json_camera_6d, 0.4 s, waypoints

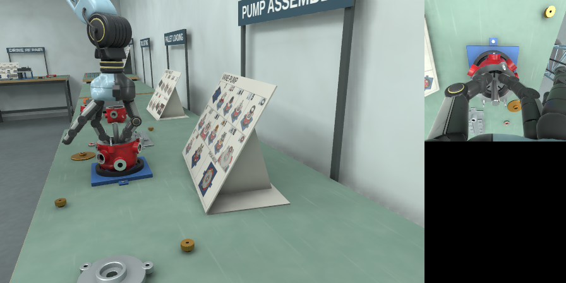R -264 -11 866, -2 96 26, -95 6 -31, 10, tips 0 -17 175, 30 121 160, 0 16 178, -30 121 161. Base. Camera 338, -2 -96 -28
{"arm": {"position": [-0.264, -0.011, 0.866], "rotation": [0.312, 0.255, -0.915, -0.950, 0.063, -0.306], "gripper": 0.010, "thumb": [0.000, -0.017, 0.175], "index": [0.030, 0.121, 0.160], "middle": [0.000, 0.016, 0.178], "ring": [-0.030, 0.121, 0.161]}, "base": [0.000, 0.000, 0.000]}

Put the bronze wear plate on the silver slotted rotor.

{"arm": {"position": [-0.264, -0.030, 0.860], "rotation": [0.311, 0.255, -0.915, -0.950, 0.063, -0.306], "gripper": 0.012, "thumb": [0.000, -0.018, 0.175], "index": [0.030, 0.124, 0.158], "middle": [0.000, 0.016, 0.178], "ring": [-0.030, 0.124, 0.158]}, "base": [0.000, 0.000, 0.000]}
